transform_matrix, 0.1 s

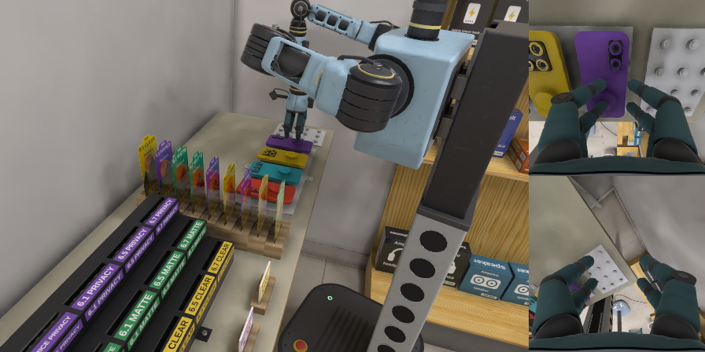R 510 -339 187, 0 0 -100, -27 -96 0, 59, tips 18 -38 131, 19 38 131, -19 38 131, -19 -37 131. L 382 -139 66, 0 0 -100, 29 -96 0, 27, tips 19 22 131, 19 -22 131, -19 -22 133, -19 22 131. Base. Camera -92 840 568, 43 -73 -53, -84 -54 7
right matrix: 0.962 -0.274 0.001 0.510 -0.274 -0.962 -0.001 -0.339 0.001 0.001 -1.000 0.187; gripper: 0.059; thumb: 0.018 -0.038 0.131; index: 0.019 0.038 0.131; middle: -0.019 0.038 0.131; ring: -0.019 -0.037 0.131
left matrix: 0.956 0.294 0.001 0.382 0.294 -0.956 -0.001 -0.139 0.000 0.001 -1.000 0.066; gripper: 0.027; thumb: 0.019 0.022 0.131; index: 0.019 -0.022 0.131; middle: -0.019 -0.022 0.133; ring: -0.019 0.022 0.131
base: 0.000 0.000 0.000

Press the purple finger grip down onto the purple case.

right matrix: 0.962 -0.274 0.000 0.511 -0.274 -0.962 -0.002 -0.339 0.001 0.001 -1.000 0.186; gripper: 0.060; ring: -0.019 -0.038 0.131
left matrix: 0.956 0.294 0.001 0.382 0.294 -0.956 -0.001 -0.140 0.001 0.002 -1.000 0.066; gripper: 0.029; thumb: 0.019 0.024 0.131; index: 0.019 -0.024 0.131; middle: -0.019 -0.024 0.131; ring: -0.019 0.024 0.131
